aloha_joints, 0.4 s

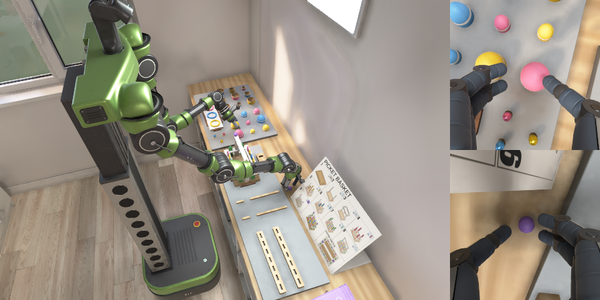R joints -9 31 43 10 -36 165, 682 -117 790, -2 -1 -100, -95 -31 2, 32, tips 0 -26 145, 12 24 146, -12 24 147. L joints 27 -1 97 40 -85 60, 530 367 867, 45 18 -87, 16 -98 -12, 43, tips 0 31 145, 12 -30 146, -12 -29 146. Torso joints 707. Base. Camera 178 -983 2070, 13 69 -71, 96 -26 -7
[0.478, -0.010, 1.687, 0.697, -1.480, 1.049, 0.34, 0.000, 0.031, 0.145, 0.012, -0.030, 0.146, -0.012, -0.029, 0.146, -0.155, 0.541, 0.749, 0.169, -0.624, 2.875, 0.26, 0.000, -0.026, 0.145, 0.012, 0.024, 0.146, -0.012, 0.024, 0.147, 0.707, 0.000, 0.000, 0.000]

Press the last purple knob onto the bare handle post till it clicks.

[0.478, -0.010, 1.687, 0.698, -1.479, 1.048, 0.35, 0.000, 0.031, 0.145, 0.012, -0.030, 0.146, -0.012, -0.029, 0.146, -0.155, 0.560, 0.677, 0.181, -0.568, 2.859, 0.16, 0.000, -0.020, 0.145, 0.012, 0.017, 0.146, -0.012, 0.016, 0.147, 0.707, 0.000, 0.000, 0.000]
